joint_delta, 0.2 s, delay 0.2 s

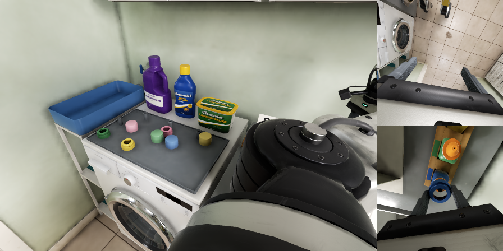R joints 94 136 -87 43 -96 91 -119, -180 -732 160, 0 -1 -100, 45 -89 1, 53. L joints 152 29 -120 90 -39 97 -130, 379 140 451, 0 0 -100, 0 100 0, 110. Torso joints 473. Base. Head -63 34. Camera 80 -79 514, 37 -74 -56, -89 -45 0

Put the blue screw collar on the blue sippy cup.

R543498455490491467495487 B500500500
